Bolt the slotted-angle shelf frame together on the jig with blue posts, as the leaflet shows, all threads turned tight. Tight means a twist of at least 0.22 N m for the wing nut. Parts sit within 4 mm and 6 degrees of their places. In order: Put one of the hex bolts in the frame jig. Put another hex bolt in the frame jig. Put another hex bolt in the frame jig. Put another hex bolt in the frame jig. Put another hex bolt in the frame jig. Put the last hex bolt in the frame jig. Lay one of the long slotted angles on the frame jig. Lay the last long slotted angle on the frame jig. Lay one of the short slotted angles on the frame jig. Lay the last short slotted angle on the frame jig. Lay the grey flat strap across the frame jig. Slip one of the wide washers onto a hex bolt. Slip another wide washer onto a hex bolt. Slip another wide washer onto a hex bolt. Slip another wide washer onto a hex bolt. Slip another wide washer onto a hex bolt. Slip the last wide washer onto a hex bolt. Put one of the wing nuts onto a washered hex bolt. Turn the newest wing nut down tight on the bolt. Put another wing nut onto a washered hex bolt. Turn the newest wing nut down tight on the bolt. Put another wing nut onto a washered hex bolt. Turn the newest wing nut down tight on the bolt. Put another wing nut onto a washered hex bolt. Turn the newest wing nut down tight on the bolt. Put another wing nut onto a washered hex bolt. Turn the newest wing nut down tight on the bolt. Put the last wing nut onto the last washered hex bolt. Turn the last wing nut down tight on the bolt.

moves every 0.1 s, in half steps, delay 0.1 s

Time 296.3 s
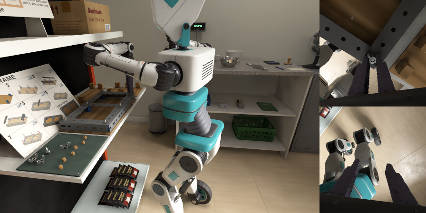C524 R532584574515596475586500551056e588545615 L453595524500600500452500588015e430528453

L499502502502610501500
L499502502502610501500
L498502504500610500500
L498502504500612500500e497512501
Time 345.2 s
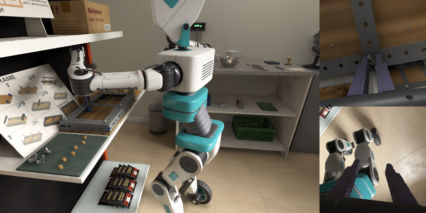C524 R532584575515596475586500551056e588546615 L399596484500600500470500404015e428548417

L498500499500602500533
L498500499500574500500
L498500499499536502500
L498500499499474502500
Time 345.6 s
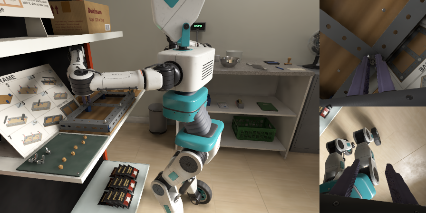C524 R532584574515596475586500551056e588546615 L399596483500600500420500440025e428548417

L500500500500420500500e501498498
L502500501500396500500
L500500500500392500500
L500500500500392500500e501498498
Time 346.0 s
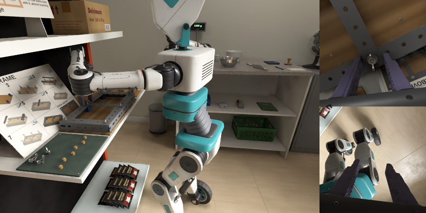C524 R532584574515596475586500551056e588546615 L399596483500600500465500406048e428548417

L500500500500390500500
L500500500500390500500
L500500500500392500500e501498498
L500500500500392500500
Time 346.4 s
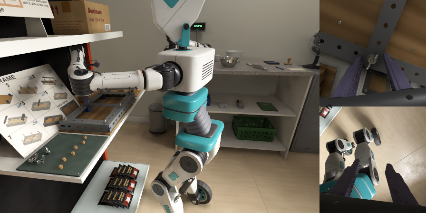C524 R532584574515596475586500551056e588546615 L399596483500600500545500411048e428548417

L500500500500392500500
L500500500500392500500
L500500500500392500500e501496498
L502500501501392498500
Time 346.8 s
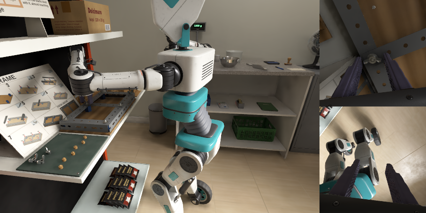C524 R532584574515596475586500551056e588546615 L399596483500600500596500471048e428548417

L500500500501392498500
L500500500498392499500
L500500500498392499500e500496500
L500500500500392500500
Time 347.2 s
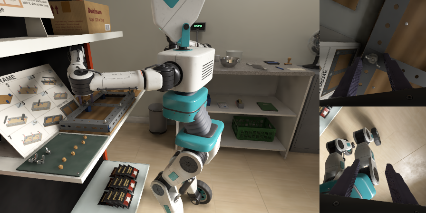C524 R532584574515596475586500551056e588546615 L399596483500600500587500550048e428548417

L500500500500392500500
L500502500500392500500e501500498
L500500500500392500500
L500498500500392500500
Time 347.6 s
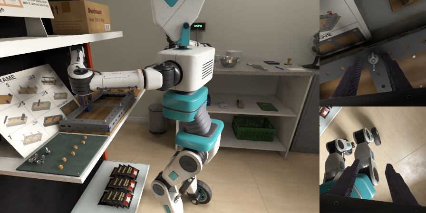C524 R532584574515596475586500551056e588545615 L399596483500600500524500597048e428547417

L500500500500392500500e501498498
L500502500500392500500
L500500500500392500500
L500498500500392500500e501498498
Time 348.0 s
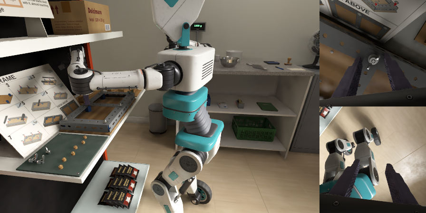C524 R532584574515596475586500551056e588545615 L399596483500600500446500584048e428547417

L500500500500392500500
L500500500500392500500
L500500500500398500460e501498498
L499500502500426500460
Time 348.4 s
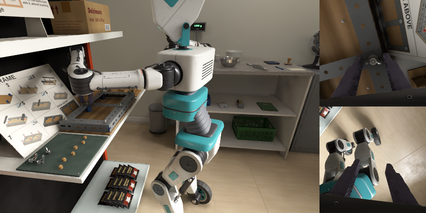C524 R532584574515596475586500551056e588545615 L399596483500600499402500519048e428547417

L500500500500458500460
L500500500500482500500
L500500500500494500465
hold
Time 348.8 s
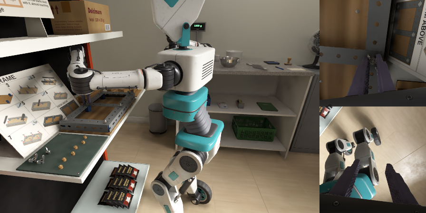C524 R532584574515596475586500551056e588545615 L399596483500600500401500490015e428546417

hold
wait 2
L500500500500544500500
L500500500500586500500
L500500500500600500500e502498496
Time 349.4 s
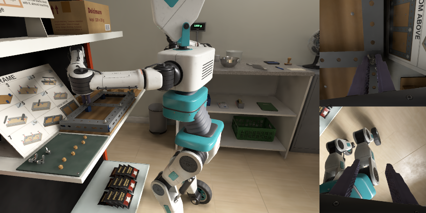C524 R532584574515596475586500551056e588545615 L399596483500600500401500512015e428547417

L500500500500602500500
L500500500500602500500
L500500500500602500500
L501500498500602500500e501498498
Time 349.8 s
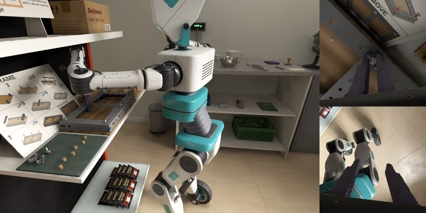C524 R532584574515596475586500551056e588546615 L399596483500600500436500577015e428547417

L501500498500602500500
L501500498498602499500
L501500498498602499500
L501500498498602499500e501500498
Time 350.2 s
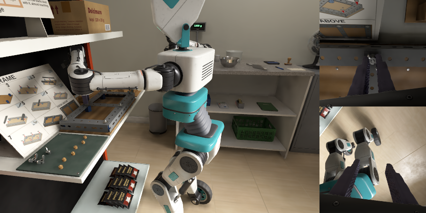C524 R532584575515596475586500550056e588546615 L399596484500600500508500600015e428547417

L501500498500602500500
L501500498500602500500
L502502496498602499500e501500498
L502502496498602499500
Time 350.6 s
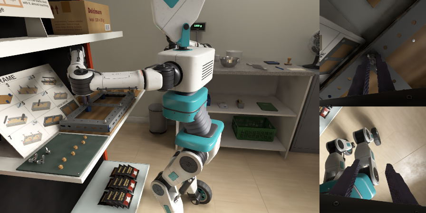C524 R532584575515596475586500551056e588546615 L399596484500600500575500567015e428547417

L502502496498602499500
L502502496498604499500
L500502496500604500500e500494500
L500502496500602500500
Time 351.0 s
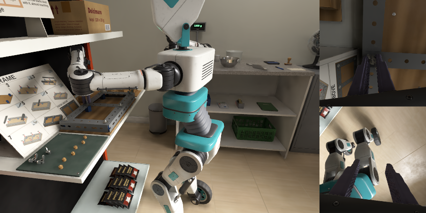C524 R532584575515596475586500551056e588546615 L399596484500600500600500496015e428548417

L500502496500598500500
L499502497498572499500
L499502497497544501500
L499502497499522502500
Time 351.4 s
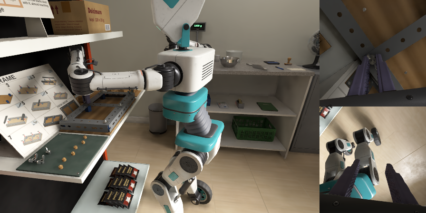C524 R532584575515596475586500551056e588546615 L399596484501600500581500441015e428547417

hold
hold
L499502497499504502531
hold
hold
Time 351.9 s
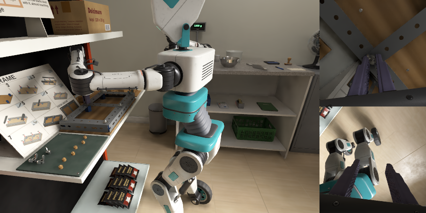C524 R532584575515596475586500551056e588546615 L399596484500600500578500437015e428547417

hold
L500500500500502500500
hold
hold
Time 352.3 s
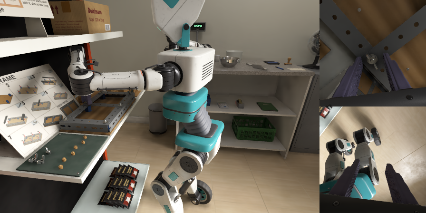C524 R532584574515596475586500551056e588546615 L399596483500600500577500436046e428547417

L500498500500494500500
L500498500500486500500
L500500500500474500500
L500500500500466500500
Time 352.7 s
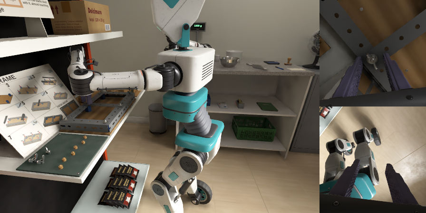C524 R532584574515596475586500551056e588546615 L399596483500600500581500442046e428547417

L500500500500464500500
L500500500500462500500
L500500500500462500500
L498500499500464500500
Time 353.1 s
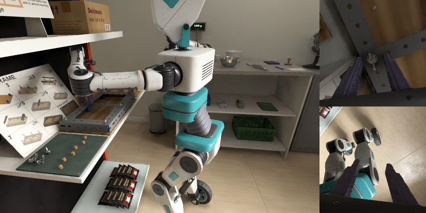C524 R532584574515596475586500551056e588546615 L399596483500600500594500467046e428548417

L499498488500472500500e503494490
L496496476500480500500e506490478
L495494460e511496470
Re498504499 L493496445500496500480e513502460
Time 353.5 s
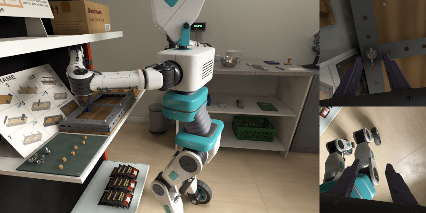C524 R532584574515596475586500550056e588545615 L398595480500600500599500485046e429547414

L492494429498492499500e521500448
Re503492499 L492492416500484500500
L497496403501474498500e535504428
L498494396501466498500
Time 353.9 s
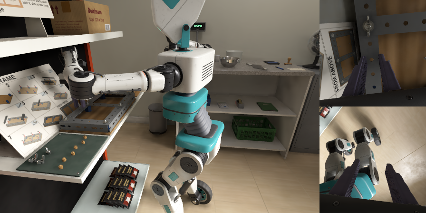C524 R532584575515596475586500550056e588546615 L397594463500600500600500494026e433546403

L498498392498462499500
L497496394498462499500
L498498394498464499500
L498504392498464499500
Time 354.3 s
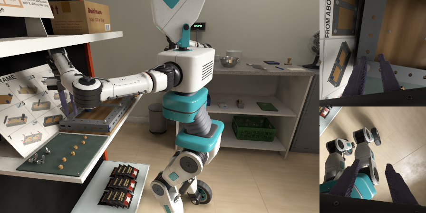C524 R532584574515596475586500550056e588546615 L396593440500600501597500522026e443548388

L498512392500462500500
L498518392500462500500
L498520392498462499500
L498520394498464499500
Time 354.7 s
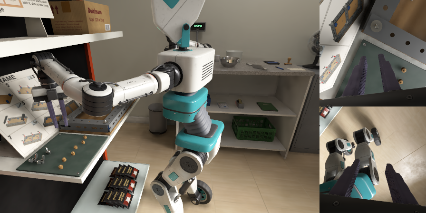C524 R532584574515596475586500550056e588546615 L396596416500600501587499549026e454549377

L498522396499464502500
L498520401499466502500
L499516421498472499500
L498512450498482499500
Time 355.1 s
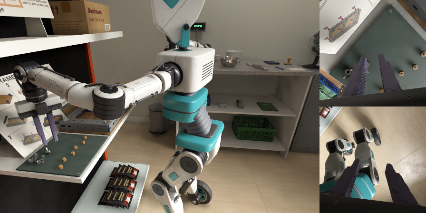C524 R532584574515596475586500550056e588546615 L395601394500600501571499570026e464549370

L500506478
L501502494499498502500
L500500500
hold
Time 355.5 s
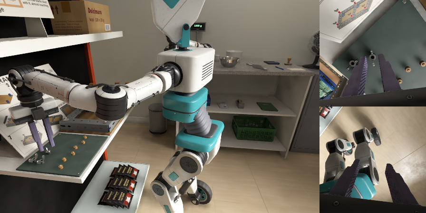C524 R532584574515596475586500551056e588546615 L395602390500600500567500574026e466549369

hold
hold
hold
L497500501
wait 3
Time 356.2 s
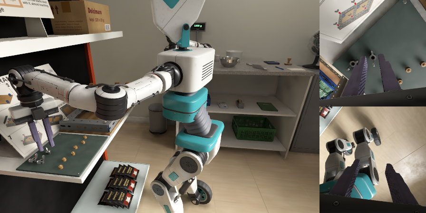C524 R532584574515596475586500551056e588546615 L395602390500600500567500574026e466549369

L502506501
L502512501
L503520499
L503522499501502498500
L501518498
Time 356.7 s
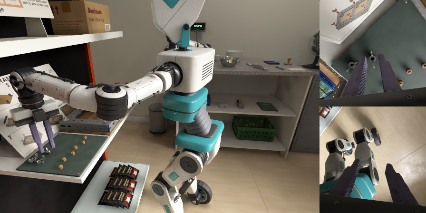C524 R532584574515596475586500551056e588546615 L395604390500600500567500574026e466549368

L500512500
hold
hold
L498500499500500500474
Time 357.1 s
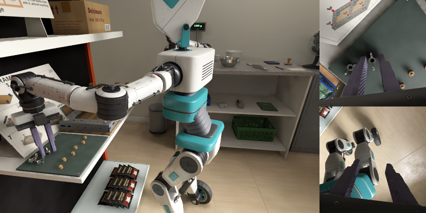C524 R532584574515596475586500551056e588546615 L395607390501600500568499573026e466549368

hold
L500500500
hold
hold
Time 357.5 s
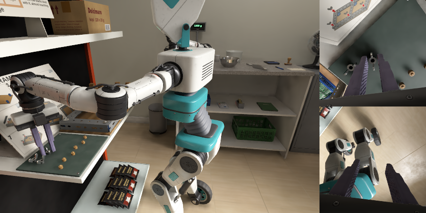C524 R532584574515596475586500551056e588546615 L395607390501600500568499573016e466549368

hold
L500496500
L500480500
L501466503
L508470515499500502500
